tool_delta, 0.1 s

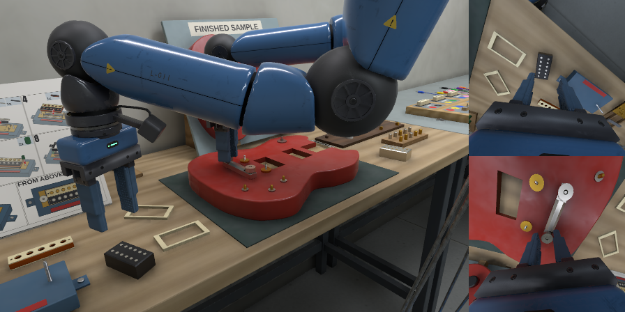R -27 260 718, 0 100 0, -41 0 -91, 28. L -188 237 427, 0 100 0, -50 0 -86, 48. Base. Camera 340, -2 35 94, 100 5 0

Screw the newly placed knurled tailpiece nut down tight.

R500500500500500445500 L500500500 B500500500
